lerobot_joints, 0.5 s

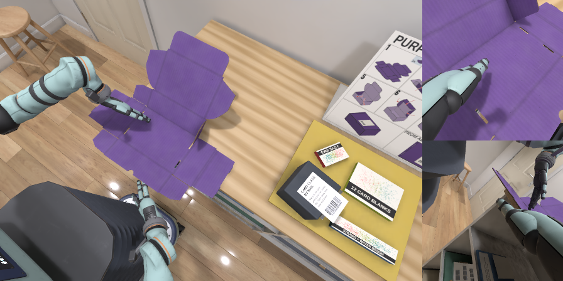R joints -11 38 -33 127 50 -42 -14, 270 -101 740, 17 26 -95, 52 80 31, 24, tips 47 87 62, 23 119 84, 4 128 86. L joints 33 30 -23 105 102 -115 85, 401 87 849, -63 -39 -67, -78 30 55, 27, tips 46 -87 63, 23 -120 81, 9 -132 82. Torso joints 237. Base. Camera 328 -293 1440, 32 20 -93, 56 -83 1
{"right_j1.pos": -10.8, "right_j2.pos": 38.5, "right_j3.pos": -33.2, "right_j4.pos": 126.9, "right_j5.pos": 50.3, "right_j6.pos": -42.0, "right_j7.pos": -13.7, "right_grip.pos": 29, "right_thumb_x.pos": 46.8, "right_thumb_y.pos": 87.5, "right_thumb_z.pos": 62.2, "right_index_x.pos": 22.6, "right_index_y.pos": 118.9, "right_index_z.pos": 83.6, "right_middle_x.pos": 4.1, "right_middle_y.pos": 128.4, "right_middle_z.pos": 86.0, "left_j1.pos": 33.5, "left_j2.pos": 29.5, "left_j3.pos": -23.4, "left_j4.pos": 105.3, "left_j5.pos": 101.9, "left_j6.pos": -115.2, "left_j7.pos": 84.5, "left_grip.pos": 33, "left_thumb_x.pos": 46.2, "left_thumb_y.pos": -87.0, "left_thumb_z.pos": 62.7, "left_index_x.pos": 22.7, "left_index_y.pos": -120.4, "left_index_z.pos": 81.5, "left_middle_x.pos": 8.7, "left_middle_y.pos": -131.9, "left_middle_z.pos": 81.6, "t1.pos": 237.0, "forward.pos": 0.0, "left.pos": 0.0, "turn_left.pos": 0.0}

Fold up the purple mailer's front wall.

{"right_j1.pos": -8.6, "right_j2.pos": 37.1, "right_j3.pos": -29.1, "right_j4.pos": 135.9, "right_j5.pos": 52.0, "right_j6.pos": -57.4, "right_j7.pos": -1.9, "right_grip.pos": 30, "right_thumb_x.pos": 46.8, "right_thumb_y.pos": 87.8, "right_thumb_z.pos": 62.3, "right_index_x.pos": 22.5, "right_index_y.pos": 121.5, "right_index_z.pos": 79.5, "right_middle_x.pos": 3.0, "right_middle_y.pos": 129.4, "right_middle_z.pos": 85.2, "left_j1.pos": 34.3, "left_j2.pos": 29.8, "left_j3.pos": -24.8, "left_j4.pos": 103.0, "left_j5.pos": 104.0, "left_j6.pos": -116.2, "left_j7.pos": 86.4, "left_grip.pos": 15, "left_thumb_x.pos": 46.3, "left_thumb_y.pos": -86.9, "left_thumb_z.pos": 62.7, "left_index_x.pos": 22.6, "left_index_y.pos": -120.4, "left_index_z.pos": 81.5, "left_middle_x.pos": -16.5, "left_middle_y.pos": -112.2, "left_middle_z.pos": 96.9, "t1.pos": 236.6, "forward.pos": -0.2, "left.pos": 0.1, "turn_left.pos": 0.0}
